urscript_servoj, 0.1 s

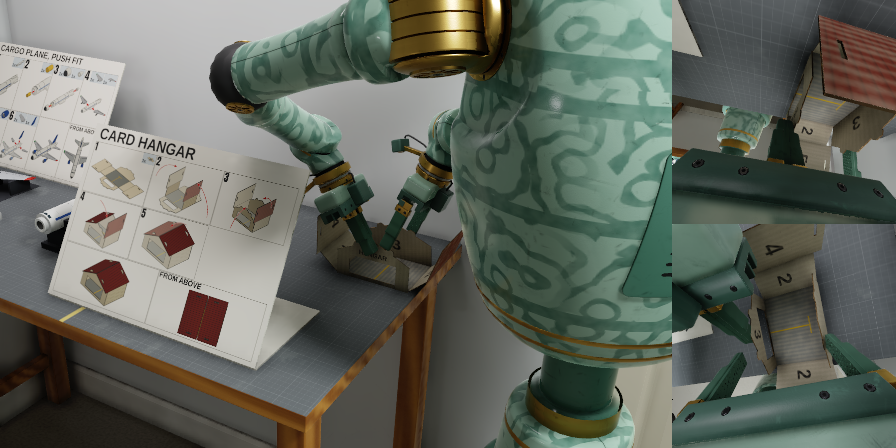R joints 32 -3 -56 82 55 -95 43, 400 107 908, 15 34 -93, 70 -70 -14, 110. L joints 70 36 -106 76 136 -75 -87, 389 170 894, -39 -38 -84, 70 -71 0, 0. Torso joints 455. Base. Camera -691 570 1460, 87 -27 -41, -28 -96 3
servoj([0.5657, -0.0527, -0.9860, 1.4306, 0.9561, -1.6557, 0.7471]) # right
rq_move(0) # right
servoj([1.2279, 0.6321, -1.8473, 1.3275, 2.3756, -1.3106, -1.5237]) # left
rq_move(255) # left
set_torso([0.455])
set_base([0.000, 0.000, 0.0000])

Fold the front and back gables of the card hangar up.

servoj([0.5618, -0.0710, -1.0525, 1.4237, 0.8280, -1.6702, 0.7959]) # right
servoj([1.2251, 0.6319, -1.8472, 1.3290, 2.3690, -1.3045, -1.5239]) # left
set_base([0.000, 0.000, 0.0002])
